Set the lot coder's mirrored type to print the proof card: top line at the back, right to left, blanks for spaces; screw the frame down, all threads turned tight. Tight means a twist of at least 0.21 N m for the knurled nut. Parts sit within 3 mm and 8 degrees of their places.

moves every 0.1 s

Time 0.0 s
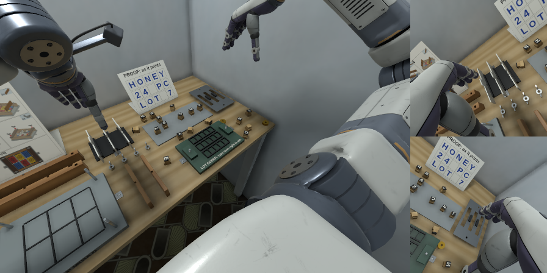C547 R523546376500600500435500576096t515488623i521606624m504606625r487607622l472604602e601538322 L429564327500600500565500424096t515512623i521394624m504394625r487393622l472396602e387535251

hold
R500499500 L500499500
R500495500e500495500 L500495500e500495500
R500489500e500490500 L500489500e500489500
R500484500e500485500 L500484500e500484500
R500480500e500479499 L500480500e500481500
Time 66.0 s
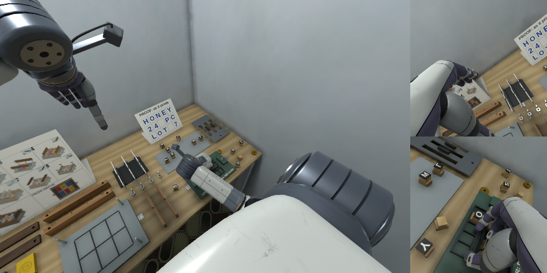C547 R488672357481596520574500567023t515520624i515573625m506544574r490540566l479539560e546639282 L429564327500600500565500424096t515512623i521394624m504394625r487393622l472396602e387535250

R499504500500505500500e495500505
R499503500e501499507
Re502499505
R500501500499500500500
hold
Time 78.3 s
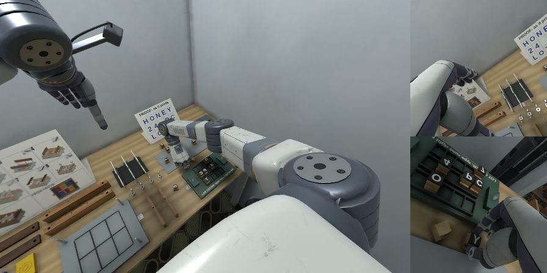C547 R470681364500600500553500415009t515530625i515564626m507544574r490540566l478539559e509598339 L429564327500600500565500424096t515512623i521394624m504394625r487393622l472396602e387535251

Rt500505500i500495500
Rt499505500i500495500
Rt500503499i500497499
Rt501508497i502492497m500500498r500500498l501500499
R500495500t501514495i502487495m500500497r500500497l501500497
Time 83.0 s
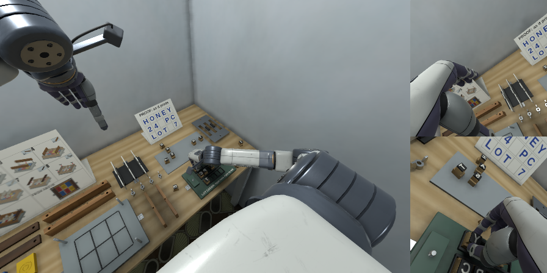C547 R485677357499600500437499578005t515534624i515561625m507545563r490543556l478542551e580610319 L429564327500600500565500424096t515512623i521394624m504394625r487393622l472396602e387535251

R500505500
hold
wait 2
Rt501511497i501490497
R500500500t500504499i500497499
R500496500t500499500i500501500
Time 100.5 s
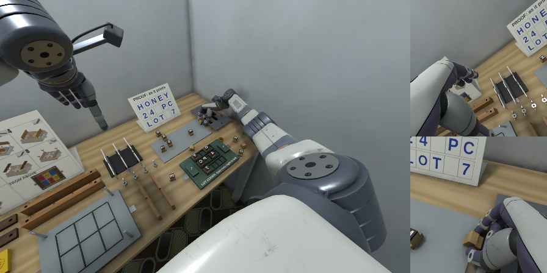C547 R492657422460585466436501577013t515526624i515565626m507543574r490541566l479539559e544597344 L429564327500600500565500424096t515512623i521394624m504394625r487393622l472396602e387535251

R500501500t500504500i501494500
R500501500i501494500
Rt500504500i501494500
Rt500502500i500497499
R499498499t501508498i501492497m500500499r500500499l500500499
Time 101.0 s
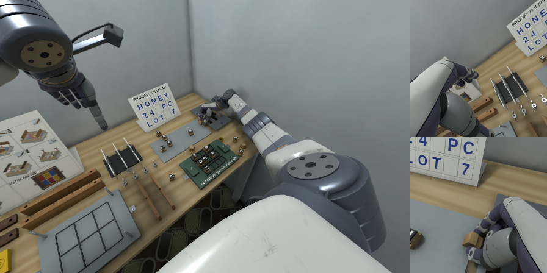C547 R492657422460585466436501577008t515528625i516560626m507543574r490541566l479539559e544597344 L429564327500600500565500424096t515512623i521394624m504394625r487393622l472396602e387535251

R498495498t501513496i502488495m500500497r500500497l500500497
R499490498t501515495i502487495l501500497
R499485499i502486495m500500497r500500497
R500481500m500500497r500500497l501501498
R500478501m500500497l500500498
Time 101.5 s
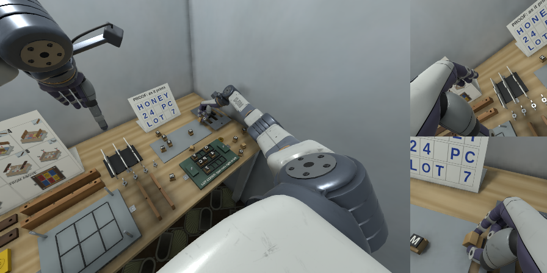C547 R492650422461586466436501577007t515530624i516559625m507543570r490540562l479540556e548598343 L429564327500600500565500424096t515512623i521394624m504394625r487393622l472396602e387535251

R501480500503500497500m500500497r500500497l500500498
R501484498506501493500m500500497r500500497l500500498
R500491494512502486500
R497496489517503480500m500500497r500501497l500501498
R494499483522503473500
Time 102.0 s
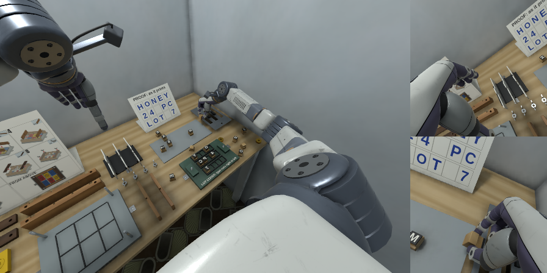C547 R492645420481597485438501579007t515530624i516559625m507544565r490541558l479540553e559598340 L429564327500600500565500424096t515512623i521394624m504394625r487393622l472396602e387535251

R493499481524504469500
R492500480525504467500m500501498r499501499l500501499
R492501482526504467500
R492501484526504466500
R493502485524505466500r500501499l500501499
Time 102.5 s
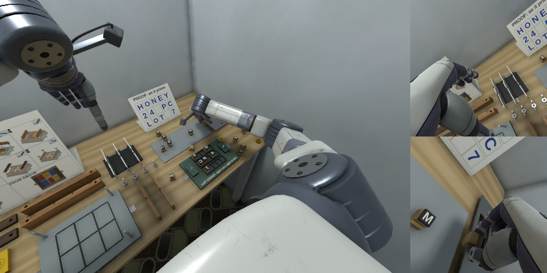C547 R491645412532592523443499582007t515530624i516559625m507545563r490542557l478541551e561599339 L429564327500600500565500424096t515512623i521394624m504394625r487393622l472396602e387535251

R494509486522505468500
R495516487519504472500
R497519491513503480500
R498517494508502487500
R500513498504501493500
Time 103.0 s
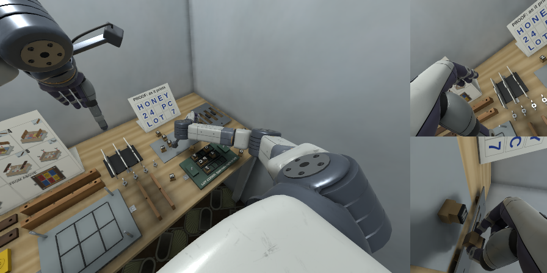C547 R490651407567560543448498585007t515530624i516559625m507545563r490542556l478542551e547607337 L429564327500600500565500424096t515512623i521394624m504394625r487393622l472396602e387535251

R500508499
hold
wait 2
R500501500t502511498i502489497r500501500
R500504500t501509498i501491497
R500506500t501508499i501492498
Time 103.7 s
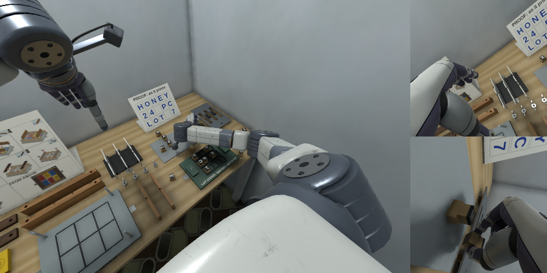C547 R490653407568559543448498585007t515530624i516560625m507545563r490543556l478542551e546608337 L429564327500600500565500424096t515512623i521394624m504394625r487393622l472396602e387535251

R500506500t501507498i501493498l501500501
R500505500t501506499i501494499m499500501r500499501
R499504500m499500502r500499502l501499502
R498504499t500505499i501494498
R497503498m500500502r500499502l500499502
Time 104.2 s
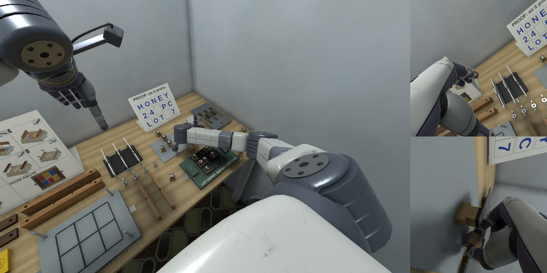C547 R490656407568559543448498585008t515529624i516560626m506545565r490542558l479541552e545609336 L429564327500600500565500424096t515512623i521394624m504394625r487393622l472396602e387535251

R496503497m500500502
R496504497t501505499i501495499
R496504498m500499502r500500501
R498503499l501500501
hold
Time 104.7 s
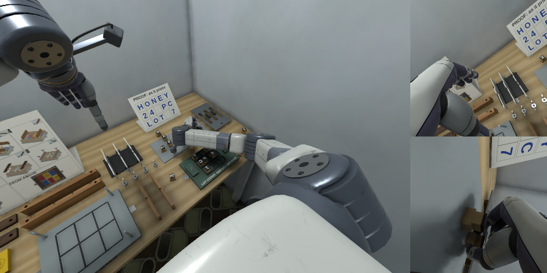C547 R488657406568559543448498585008t515529624i516560626m506544567r490542559l478541554e543610336 L429564327500600500565500424096t515512623i521394624m504394625r487393622l472396602e387535251

Rr500500501
hold
Rt500504499i500496499
Rt500502500i500498500
Rt500499500i500501500
Rt500497500i500503500r500500499
Rt500495500i500505500
Rt500489500i499514499m500500502r500500502l500500502
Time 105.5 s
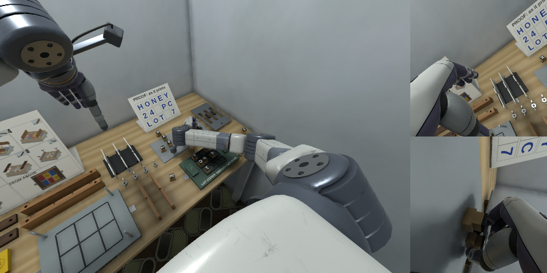C547 R488657406568559543448498585014t515525625i516564626m506544568r490542560l479541554e544610336 L429564327500600500565500424096t515512623i521394624m504394625r487393622l472396602e387535251

Rt500493500i499511499m500499503l500498503
Rt500496500i499507499m500499504
Ri500501500m500500504r500500502l500499503
Rt500501500m500501504
Rr500500502
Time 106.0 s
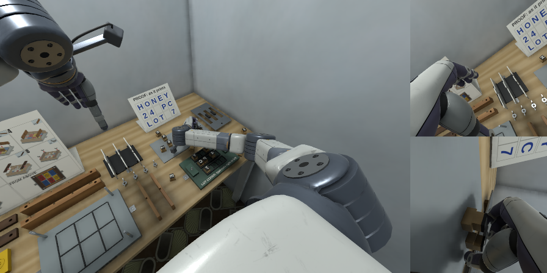C547 R488657406568559543448498585023t515520625i515574625m506543573r490542563l478539559e544610336 L429564327500600500565500424096t515512623i521394624m504394625r487393622l472396602e387535251

R500499500l500500501
Rr500499502
R500496500e500496503
R499492500e501495504
R500483500499500502500e505493505
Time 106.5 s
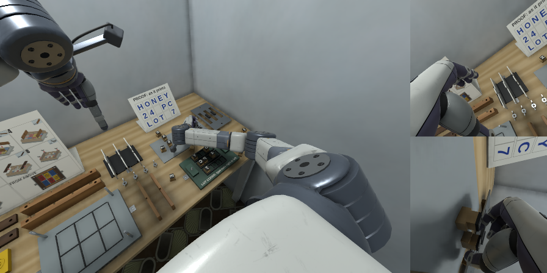C547 R488655406568559543448498585023t515520625i515573626m506544574r490541565l478539559e544608336 L429564327500600500565500424096t515512623i521394624m504394625r487393622l472396602e387535251

R501474500496500505500e511491506
R502473501493501511500e517488506
R503480502489501518500
R505488503485500524500
R506494503483500527500
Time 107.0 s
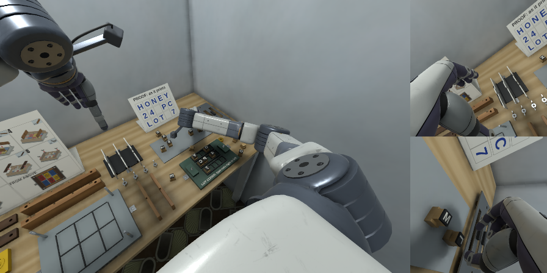C547 R489646406548582530449499586023t515520625i515573626m506544574r490541565l478539559e553603339 L429564327500600500565500424096t515512623i521394624m504394625r487393622l472396602e387535251

R506497503482500529500
R506498503482500529500
R506498504481500530500
R506499504481501530500
R506499504483501528500
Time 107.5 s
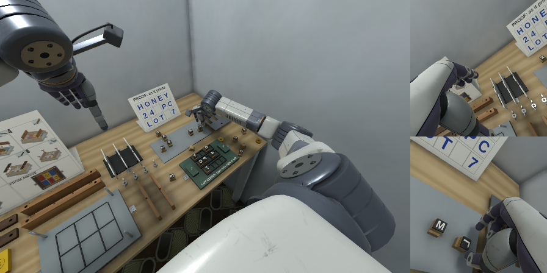C547 R490646407500600500450500586023t515520625i515573626m506544574r490541565l478539559e567600336 L429564327500600500565500424096t515512623i521394624m504394625r487393622l472396602e387535251

R505501503485500524500
R504506502489500518500
R502512501493500512500
R501512500496500506500
R500508500
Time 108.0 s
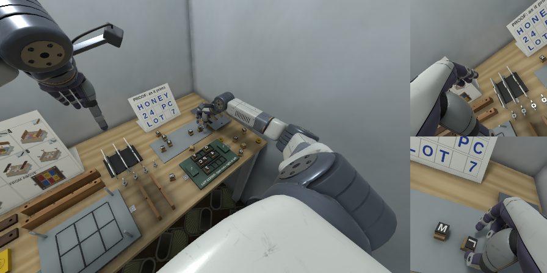C547 R490650407477596485450501586023t515520625i515573626m506544574r490541565l478539559e571601333 L429564327500600500565500424096t515512623i521394624m504394625r487393622l472396602e387535251

R499504500500500501500
hold
hold
hold
R501506500500501499500t500505500i500495500
R501511500500502499500
